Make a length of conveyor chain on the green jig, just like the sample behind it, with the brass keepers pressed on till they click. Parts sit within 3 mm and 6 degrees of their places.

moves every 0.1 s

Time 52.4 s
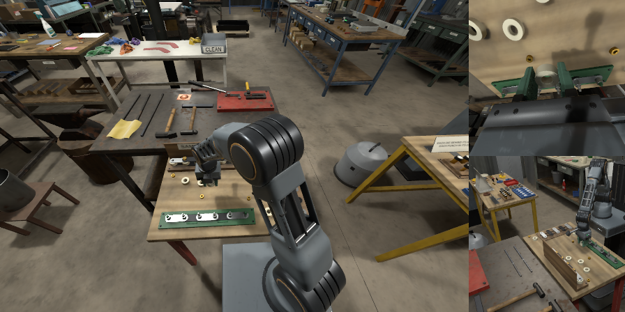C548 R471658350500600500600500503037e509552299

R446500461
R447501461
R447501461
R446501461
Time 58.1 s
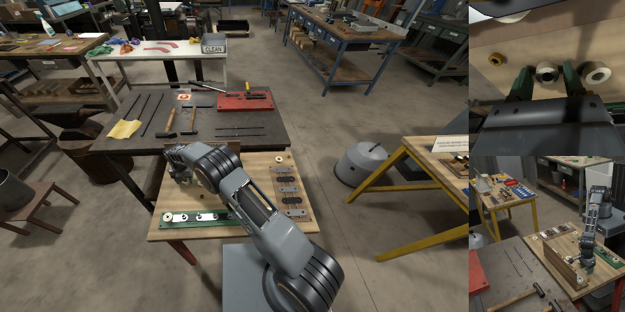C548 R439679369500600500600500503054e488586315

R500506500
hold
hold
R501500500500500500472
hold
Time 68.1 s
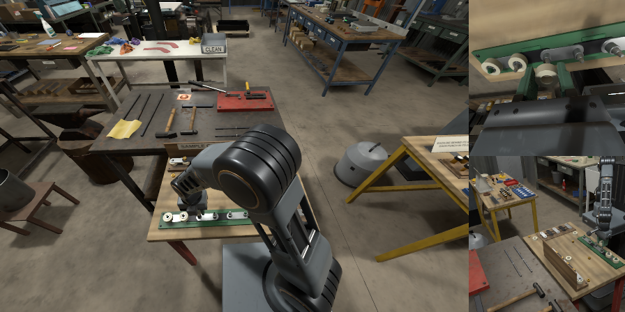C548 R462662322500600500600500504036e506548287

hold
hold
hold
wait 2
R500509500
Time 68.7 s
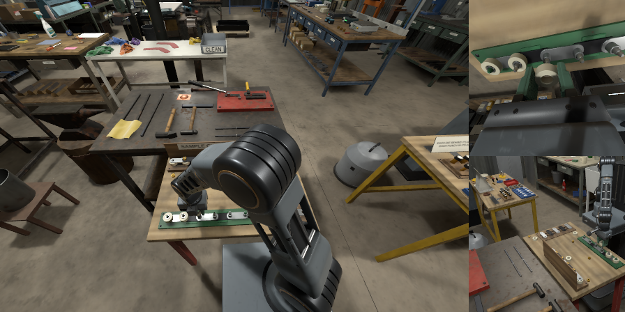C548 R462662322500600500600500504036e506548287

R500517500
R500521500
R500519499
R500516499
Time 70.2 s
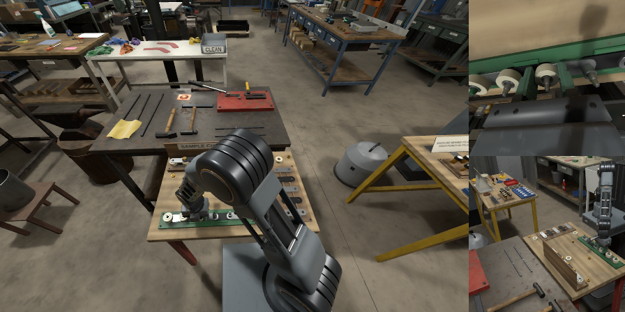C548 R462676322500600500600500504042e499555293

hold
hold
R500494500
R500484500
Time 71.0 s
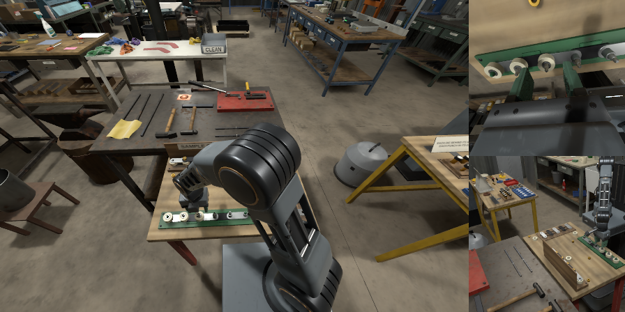C548 R463660327500600500600500504054e507548289

R512495557
R513500560
R514501560
R514501560
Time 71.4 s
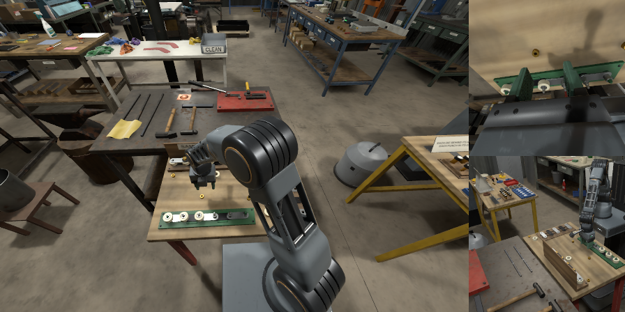C548 R469658352500600499600500504054e508554301

R514503560
R514505557
R511510545
R506517525
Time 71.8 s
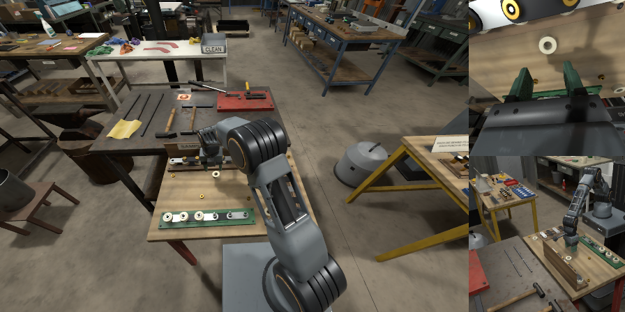C548 R475660375500600499600500504054e509564314

R502517509
R500509502
hold
hold
hold
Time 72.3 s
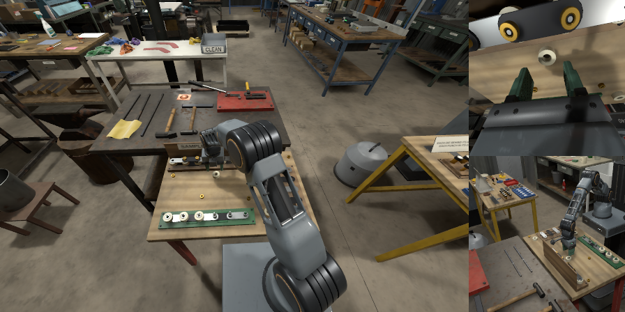C548 R476665378500600500600500504054e509567316

hold
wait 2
R500509500
R500518500
R500528500
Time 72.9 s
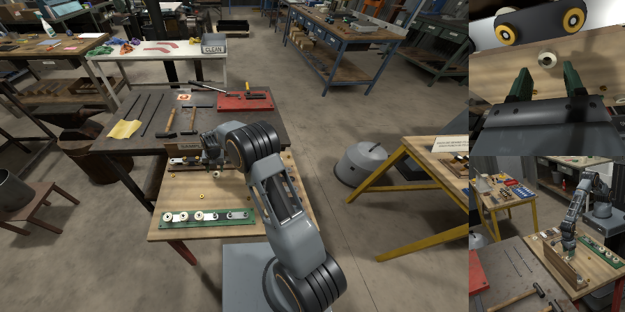C548 R476669378500600500600500504054e508569318

R501532500
R501526500
R500516500
R500506500
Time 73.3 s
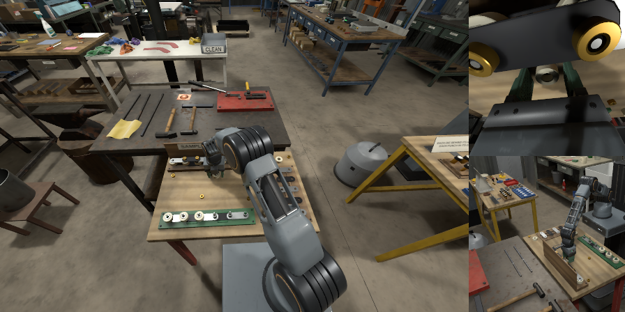C548 R476680378500600500600500504054e506575321

hold
R500500500
R500500500500500500472
hold
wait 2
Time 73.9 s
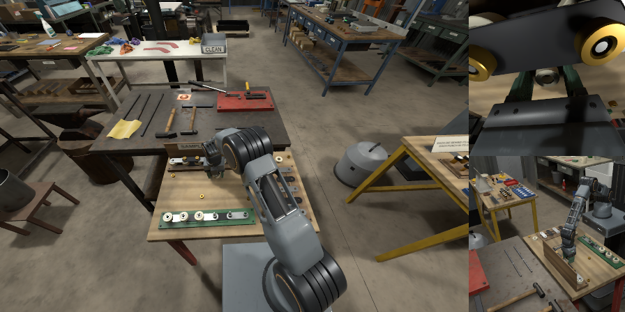C548 R476680378500600500600500504054e506575321

hold
hold
hold
hold
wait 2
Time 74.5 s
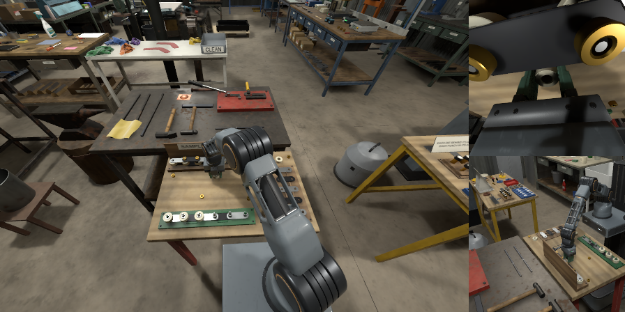C548 R476680378500600500600500504036e506575321

R500489500
R500476500
R500460499
R500452495
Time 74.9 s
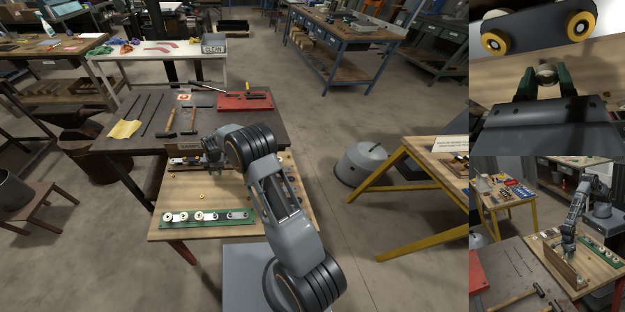C548 R476670378500600500600500504036e508569318

R501460477
R503474457
R503487444
R503496440
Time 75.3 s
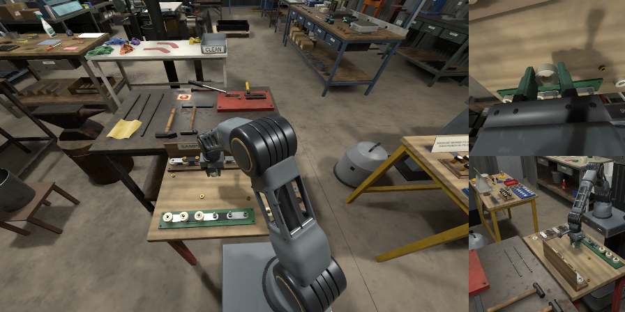C548 R476658362500600501600500504036e511555305

R504500438
R504501438
R504501439
R503502442
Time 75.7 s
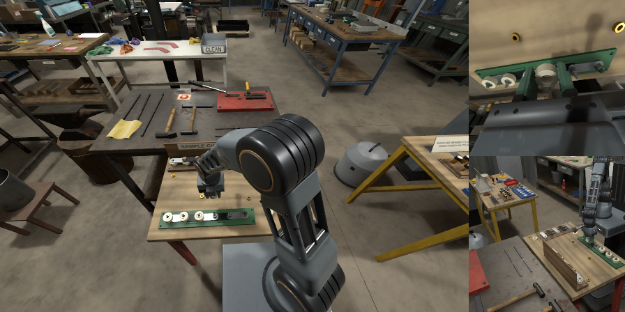C548 R477658335500600501600500504036e515546290

R502508458
R502513477
R501511491
hold
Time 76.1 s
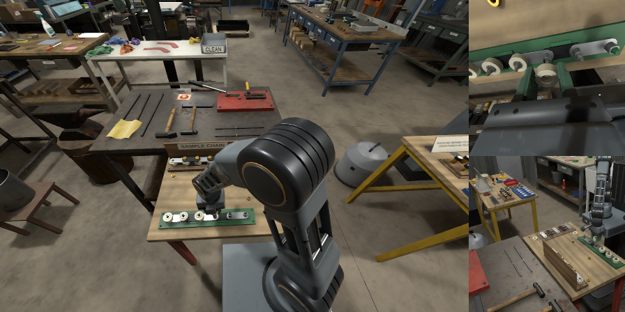C548 R478662323500600500600500504036e514544286

hold
hold
hold
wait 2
R500508500
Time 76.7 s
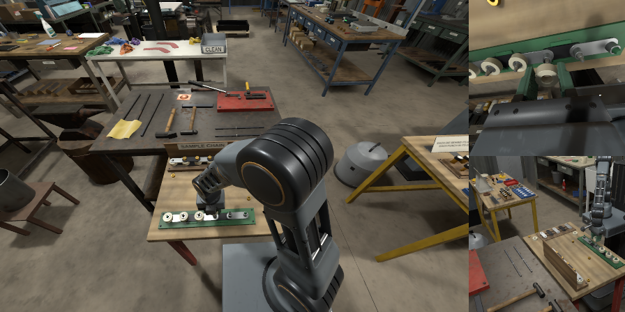C548 R478662323500600500600500504036e514545286

R500517499
R500520499
R500519500
R501516500
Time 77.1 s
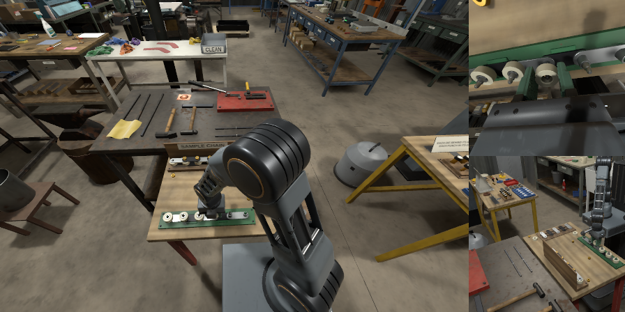C548 R478671323500600500600500504036e510548291

R500513500
R500511500
R500510500
hold
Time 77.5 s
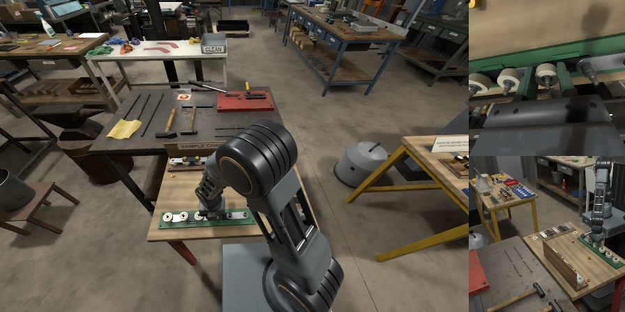C548 R478675323500600500600500504036e507551294

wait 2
R500501500500500500514
R500500500500500500511
R500500500
hold
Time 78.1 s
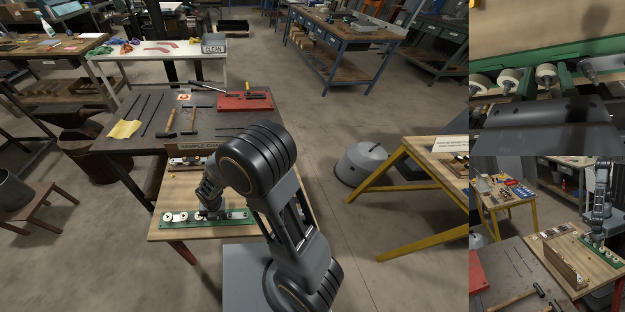C548 R478675323500600500600500504042e506551294

hold
hold
R500498500
R500487500
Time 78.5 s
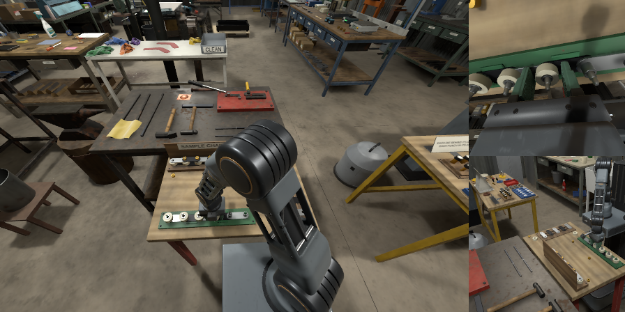C548 R478674323500600500600500504047e507551294

R502475502500500500507
R511468511
R522468522
R534480534
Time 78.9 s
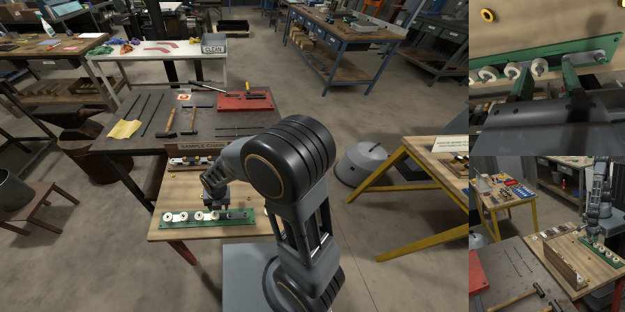C548 R485661329500600500600500504054e516545289

R543493543
R547500546
R548501548
R548501547
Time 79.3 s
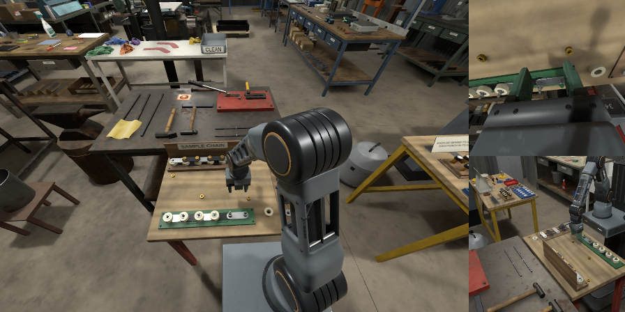C548 R505661349500600500600500504054e524546296

R548501547
R547501547
R548501548
R548501548
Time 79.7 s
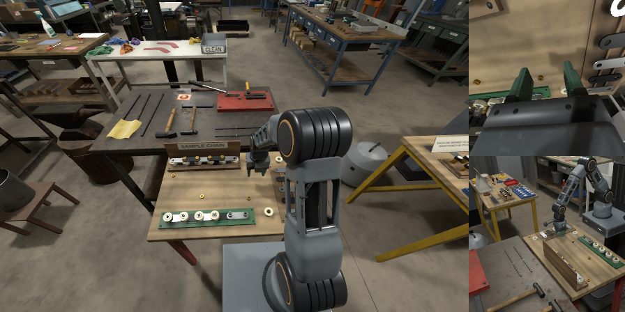C548 R526661369500600500600500504054e532551307

R548501548
R548501548
R548501548500501500500
R548501548
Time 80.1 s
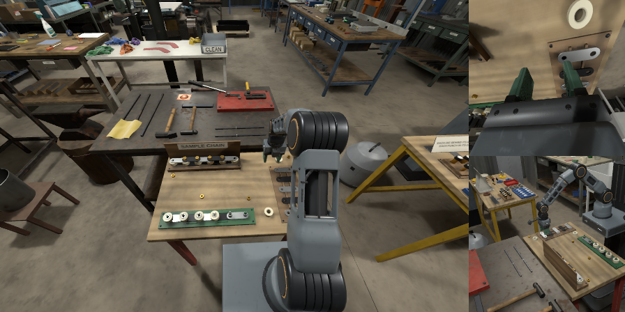C548 R547660389499600499600501503054e541561319

R545503545
R534509533
R520515519
R508511509
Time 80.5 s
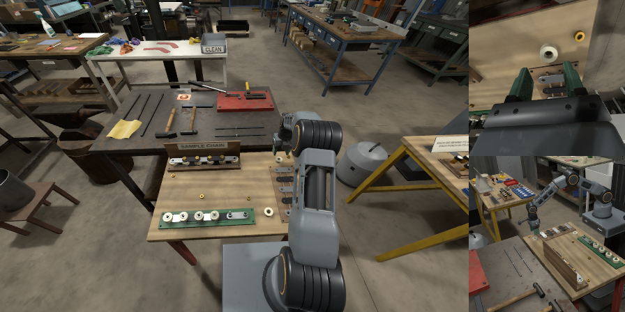C548 R560664401500600499600500503054e548573328

R502505503
hold
hold
hold
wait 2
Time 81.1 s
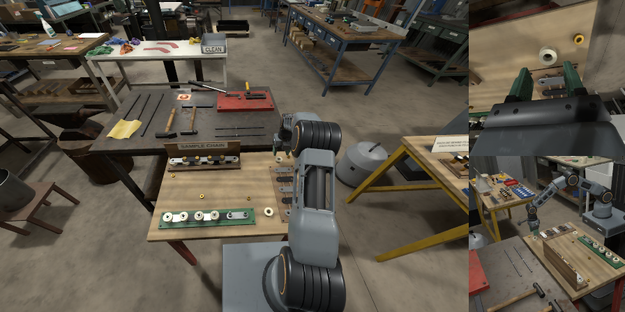C548 R560665401500600500600500503054e548574328

R501509500
R501519500
R501528501
R501532500
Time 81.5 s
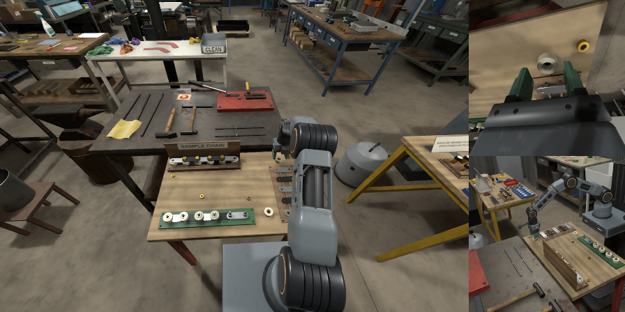C548 R561674402500600500600500503054e549578330

R501526500
R501515500
R500507500
hold
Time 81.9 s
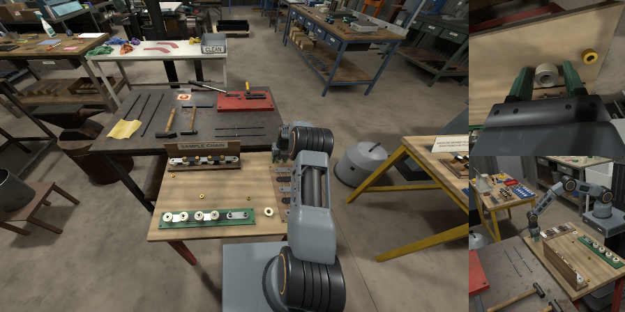C548 R561680401500600500600500503054e549582333

hold
R500499500500500500472
hold
R500500500
hold
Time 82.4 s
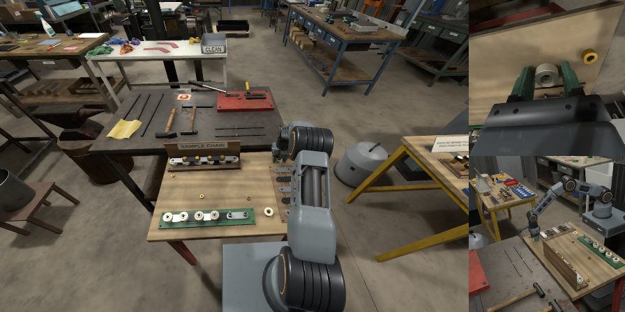C548 R561680402500600500600500503044e549582333

hold
hold
hold
hold
R500488500
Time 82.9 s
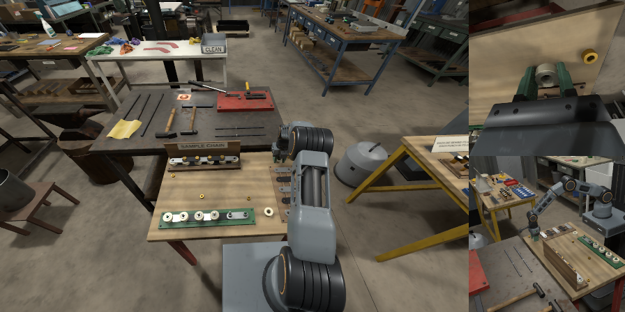C548 R561680402500600500600500503036e549582333

R500474500
R499456498
R495449494
R482460479500500500500
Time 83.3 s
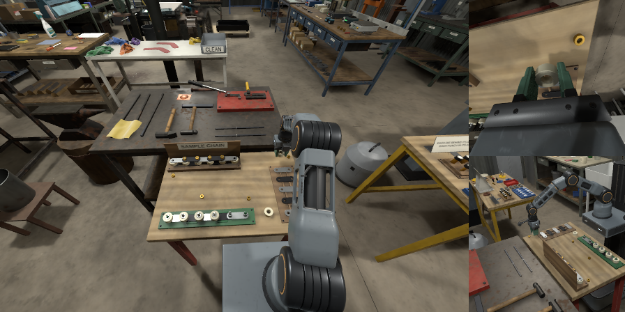C548 R560664400500600500600500503036e548573327

R469477463
R461490453
R458497450
R458500450
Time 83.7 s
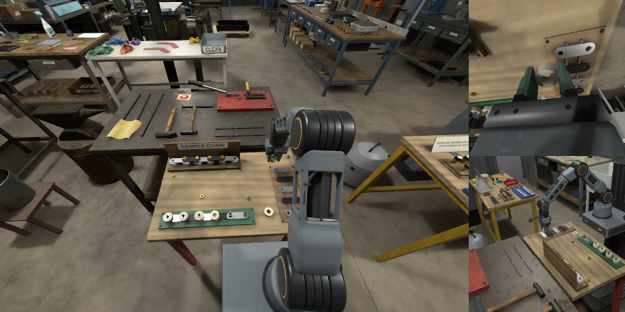C548 R544658382500600501600500503036e540557314

R458500449
R459500449
R459500450
R458500449
